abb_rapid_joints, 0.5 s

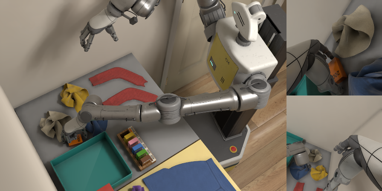R joints 154 40 -132 82 132 -56 48, 677 -82 484, 0 0 -100, 100 0 0, 104, tips 9 -10 133, 25 112 135, 7 113 135, -11 113 131. L joints 92 13 -100 23 -97 53 -148, 869 54 18, 1 25 -97, -100 2 0, 56, tips 11 -2 134, 16 -100 135, 6 -47 80, -11 -43 71. Torso joints 580. Base. Camera 873 760 1504, -22 -47 -85, -94 34 6
T_ROB_R: MoveAbsJ [154.0,39.7,-132.0,81.8,132.5,-56.3,48.3], vmax, fine, tool0;
T_ROB_R: g_MoveTo 103.7;
T_ROB_R: Set_thumb [8.8,-10.0,133.1];
T_ROB_R: Set_index [24.9,112.2,134.9];
T_ROB_R: Set_middle [6.5,112.7,135.3];
T_ROB_R: Set_ring [-11.4,113.1,131.3];
T_ROB_L: MoveAbsJ [91.6,13.5,-99.6,22.5,-96.9,53.1,-148.4], vmax, fine, tool0;
T_ROB_L: g_MoveTo 55.8;
T_ROB_L: Set_thumb [10.6,-1.6,133.9];
T_ROB_L: Set_index [16.4,-99.9,135.4];
T_ROB_L: Set_middle [6.4,-47.3,79.7];
T_ROB_L: Set_ring [-10.7,-43.3,71.0];
Set_torso [580.0];
Set_base [0.0,0.0,0.0];

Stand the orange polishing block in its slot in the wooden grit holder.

T_ROB_L: g_MoveTo 25.6;
T_ROB_L: Set_thumb [12.2,-16.6,133.9];
T_ROB_L: Set_index [16.3,-82.5,135.5];
T_ROB_L: Set_middle [6.4,-47.3,78.7];
T_ROB_L: Set_ring [-10.7,-43.5,70.6];
